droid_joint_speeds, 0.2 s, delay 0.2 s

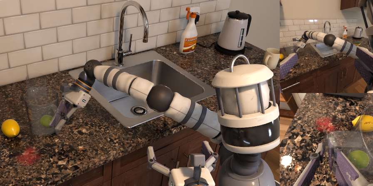R joints 134 -6 -52 43 -90 83 -86, 643 -193 985, 40 55 -73, 82 -58 1, 9. L joints 170 84 80 139 -29 -32 166, 241 84 1203, 28 -96 -7, -96 -28 -1, 120. Torso joints 401. Camera 289 711 1746, 7 -84 -54, -99 -14 9

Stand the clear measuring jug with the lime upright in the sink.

[0.08, 0.08, -0.05, -0.15, -0.07, 0.16, 0.17, 1.00, 0.01, 0.01, 0.01, 0.01, 0.00, -0.01, 0.01, 0.00, 0.000]
